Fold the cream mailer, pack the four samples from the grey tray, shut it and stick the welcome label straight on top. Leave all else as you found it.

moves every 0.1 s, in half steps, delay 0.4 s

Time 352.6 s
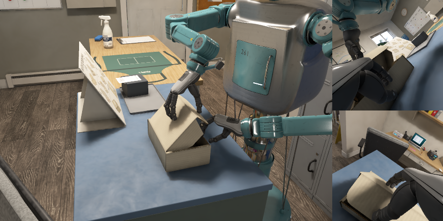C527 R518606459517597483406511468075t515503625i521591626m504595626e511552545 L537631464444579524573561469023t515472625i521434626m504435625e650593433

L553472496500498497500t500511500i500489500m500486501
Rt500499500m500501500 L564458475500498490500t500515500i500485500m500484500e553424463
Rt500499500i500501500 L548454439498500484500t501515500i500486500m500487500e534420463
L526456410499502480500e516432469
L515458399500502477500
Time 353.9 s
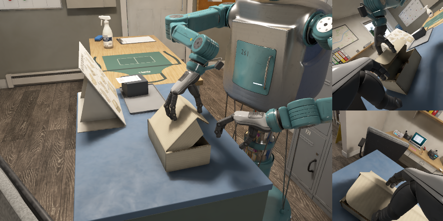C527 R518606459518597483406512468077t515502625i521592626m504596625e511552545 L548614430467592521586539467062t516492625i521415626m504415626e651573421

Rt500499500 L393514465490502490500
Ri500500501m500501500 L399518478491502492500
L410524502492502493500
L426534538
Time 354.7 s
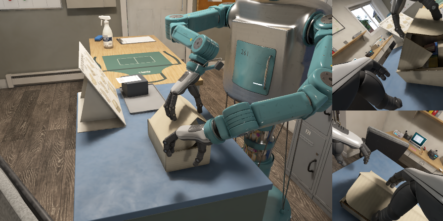C527 R518606459518597483406512468079t515500624i521592626m504596625e511552545 L509619417482597514589522459062t516492625i521415626m504415626e599572431

Rt500502500 L504522525
Rt500501500 L504510512
L501504504
hold
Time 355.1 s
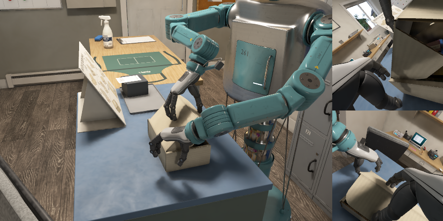C527 R518606459518597483406512468079t515501624i521592626m504596625e511552545 L502628429482598512589522459062t516492625i521415626m504415626e597577435

Ri500500499
hold
hold
L501500502
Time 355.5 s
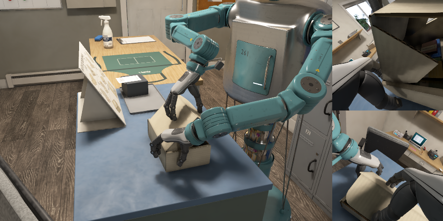C527 R518606459518597483406512468079t515500624i521592626m504596625e511552545 L503630431482598512589522459062t516492625i521415626m504415626e598579435

Ri500500501
hold
L500500500
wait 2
R499512498499500508500 L503500500
R496524498497502515500 L506500501
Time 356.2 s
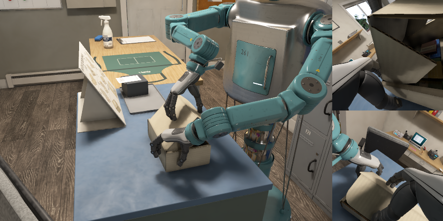C527 R518606459518597483406512468079t515500624i521592626m504596625e511552545 L503630431482598512589522459062t516492625i521415626m504415626e599579435

R496528498496502514500 L508500501e511496491
R493528498496502511500t500501500 L507500502
R490528497497502510500 L504500502
R489528499497502510500
R494524499496504514500
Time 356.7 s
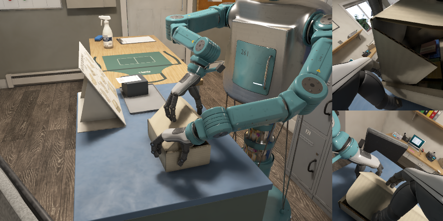C527 R517609458511598482405505469079t515500624i521592626m504596625e512554544 L504630431482598512589522459062t516492625i521415626m504415626e600579434

R501522502494506518500
R505520503493506521500
R507522505493504521500
R508522504493504521500e513534494
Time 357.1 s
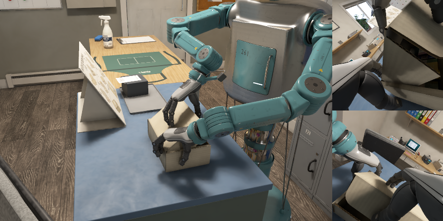C527 R516613458506598480405499469081t515498624i521592626m504596625e512556544 L504630432481598512589522459062t516492625i521415626m504415626e601578433

R508520504493504521500e515544496 Li501501500
R505514503496504514500e512532499 Li501501499
R501506502
hold
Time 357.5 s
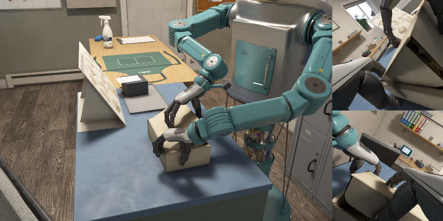C527 R516617458492597476405485473081t515498624i521592626m504596625e514559542 L505630432482598512589522459063t516492625i521414626m504415626e601578433

Li500501500
hold
R500502497503500500500t500501500m500499500
R505500491507500499500t501500500m500499500
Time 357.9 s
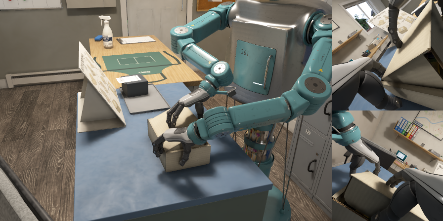C527 R517619459482595473406475475081t515498624i521592626m504597625e516564542 L504630431482598512589522459063t516492625i521414625m504415626e601578433

R510498490508500497500t500499500i500501500m500501500e513510490
R511498494505500493500t500498500i500502500m500502500e507516499
R508502501504498492500t500497500i500503500m500503500e499518506
R508504504503498490500t500497500i500502500m500502500 Li500501501
R510506503504498489500t501492499i500508499m500507500e499516508
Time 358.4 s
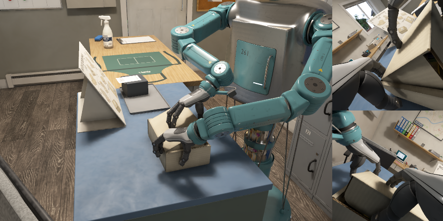C527 R518619458483596476406477475082t515498624i521593626m504597625e518565540 L504630432482598512589522459063t516492625i521415625m504415626e601578433

R510506503504498489500t501492499i500509498m500507500e502518509
R508508504504498489500t501495499i500508498e501516507
R505510503504498486500t500499500
R504512502504498486500m499499501
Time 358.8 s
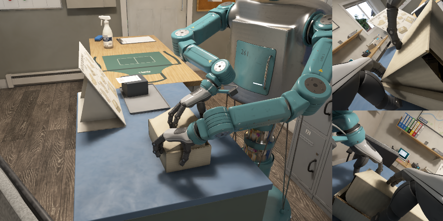C527 R519619458487597478405481474090t514495624i521597625m505602625e518567541 L504630432482598512589522459062t516492625i521415625m504415626e601579433

R501512502504498486500i499499500m499497502
R502514503504498486500i500498501m499495502
R500516503504498486500m499494502
R500518503503498488500i500499501m499493502 Li500500499
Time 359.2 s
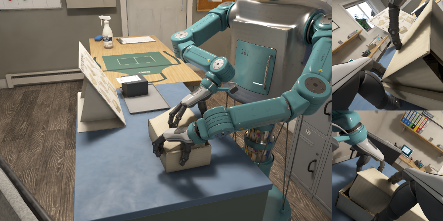C527 R521619459494598480405489472096t515487623i522608623m505611624e518569542 L505630432482598512589522459062t516492625i521415626m504415626e601579433

R500514500m499493502
R501510502m499493501
Rm499493501
R501506502
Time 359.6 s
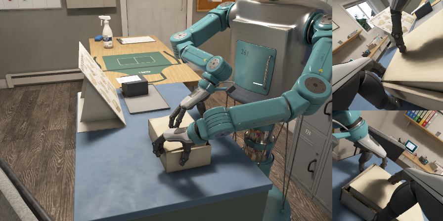C527 R522621459502598483405497470096t515487623i521607624m504611625e517570543 L504630432482598512589522459062t516492625i521415626m504415626e601579433

R501502502m500492502
R503496500m500491502
R503492500
R500484500
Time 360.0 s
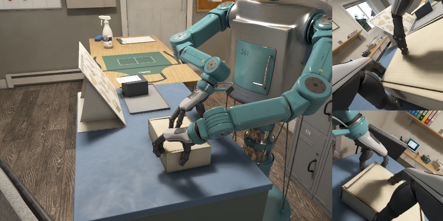C527 R522622459504598483405498470096t515488623i521605624m504609625e517571543 L504630432482598512589522459062t516492625i521415625m504415626e601579433

R498476501m500502499
R500478500m500505499
R502488499m500505499
hold
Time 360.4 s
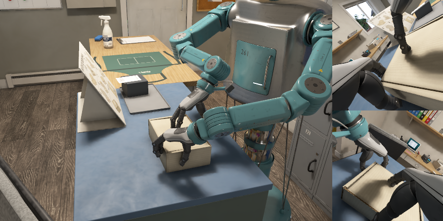C527 R522621459505598483405500470096t515488623i521605624m504601627e517571543 L504630432482598512589522459062t516492625i521415625m504415626e601579433

hold
hold
R494466515502500499500t500505502i500494501m500495500 L500472474
R485434532504502499500t500511502i500489501m500489500e472464520 L503442449500502500500
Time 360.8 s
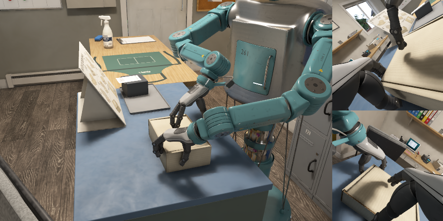C527 R522617459505598483405500470096t515488623i521605624m504606626e516569543 L504630432482598512589522459062t516492625i521415625m504415626e601579433

R472436561506502498500t500512501i500489500m500489500e457464542 L509420444
R463460583508500497500t500512500i500493499m500489500e448478564 L518418455
R456476596510500497500i500492499m500489500 L529420462503496498500
R454478597512500496500i500489500m500488500 L537424466508492494500
R456480599512500496500t500503498i500489500m500488500 L550440473511486489500
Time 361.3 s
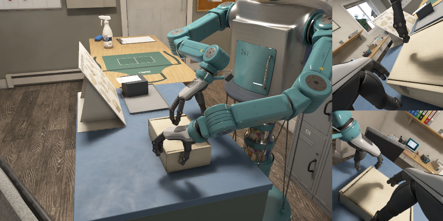C527 R521611462505599484404501470093t515492624i521598627m504600626e514566545 L505624426482598512588522459062t516492625i521415625m504415626e600575432

R456480599509498495500t500508500i500488500m500488500e464484590 L559456481516482485500
R456480599509498495500t500512500i500488500m500487500e470480590 L564472488518478484500
R456480599512500496500t500512500i500495500m500494500e475480591 L559478491518478484500
R456482599512500496500t500510500i500495500m500495500 L538490496511486489500
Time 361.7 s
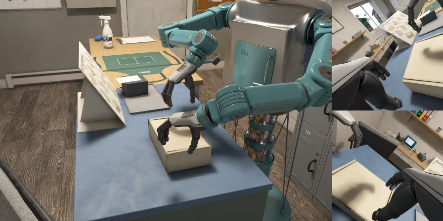C527 R512603483508599491404505471064t515504625i521583626m504584626e502562564 L511606417484598515590521462062t516492625i521415625m504415626e607567425

R454482597510500497500t500499500i500498500
R449484597509500495500t500505499i500492499m500496499 L500500500
R444490593509500493500t500502500i500499500m500500499 L500500500
R437496588508498491500t500505500
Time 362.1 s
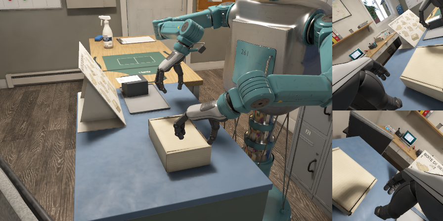C527 R504600501510599496405509470041t515515625i521572626m504571626e497559579 L523601415491597523596514477062t516492625i521415625m504415626e616565421

R432502585507498489500i500501500m499500500e514484588
R426508581506498488500t501510498i500494498m500496499
R423512576506498488500t500502500i500499500m500500501
R421514578506498488500i500502501
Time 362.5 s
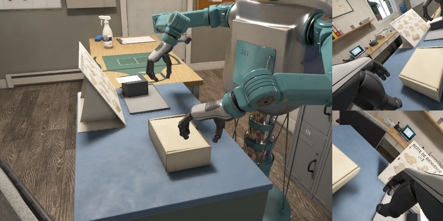C527 R492596524515599503406515471032t515521624i521568625m504569625e497556604 L525600415492597525597513479062t516492625i521415625m504415626e618565420

R421512578506498488500i500504501m500502501
R421512578503498488500m500501500
R423514576503498488500
R423514576504498489500
